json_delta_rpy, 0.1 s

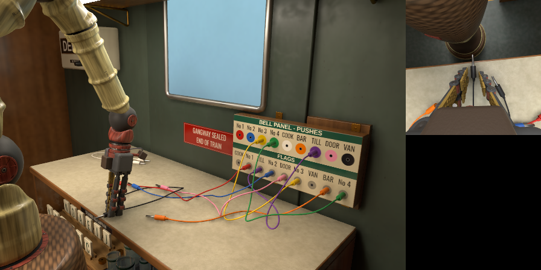R 296 199 24, -18 -6 -98, -28 96 -1, 28. Base. Camera 156 -710 486, 43 87 -25, 90 -44 1

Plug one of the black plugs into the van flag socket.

{"arm": {"position": {"x": 0.2, "y": -0.5, "z": -0.2}, "grip": 0.00}}
